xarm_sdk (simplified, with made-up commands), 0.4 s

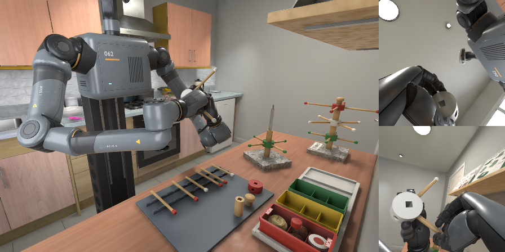R 465 79 331, -24 81 -54, 38 59 71, 10, tips 17 33 123, 25 60 125, 6 59 125, -14 43 56. L 390 105 359, -16 -90 41, 26 -44 -86, 46, tips 15 -13 123, 26 -75 125, 6 -75 125, -14 -43 56. Base. Camera 872 -457 474, -62 72 -30, 76 65 0
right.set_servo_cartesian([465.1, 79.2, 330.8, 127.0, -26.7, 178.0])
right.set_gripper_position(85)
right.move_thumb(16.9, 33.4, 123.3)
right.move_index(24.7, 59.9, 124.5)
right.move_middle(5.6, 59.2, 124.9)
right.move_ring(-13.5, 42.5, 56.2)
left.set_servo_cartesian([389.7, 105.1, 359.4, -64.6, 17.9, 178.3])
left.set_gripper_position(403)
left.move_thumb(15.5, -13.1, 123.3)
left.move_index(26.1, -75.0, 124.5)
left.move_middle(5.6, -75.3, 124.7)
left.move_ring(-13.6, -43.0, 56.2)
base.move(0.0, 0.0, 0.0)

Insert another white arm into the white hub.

right.set_servo_cartesian([472.0, 39.0, 328.8, 134.1, -22.7, 175.3])
right.set_gripper_position(194)
right.move_thumb(16.9, 28.1, 123.3)
right.move_index(24.7, 65.7, 124.5)
right.move_middle(5.6, 66.4, 124.8)
right.move_ring(-13.3, 39.8, 65.1)
left.set_servo_cartesian([388.9, 105.1, 359.9, -65.6, 21.7, 180.6])
left.set_gripper_position(270)
left.move_thumb(20.2, -54.3, 111.3)
left.move_index(24.2, -51.4, 118.0)
left.move_middle(5.6, -52.0, 116.1)
left.move_ring(-13.5, -43.1, 56.2)
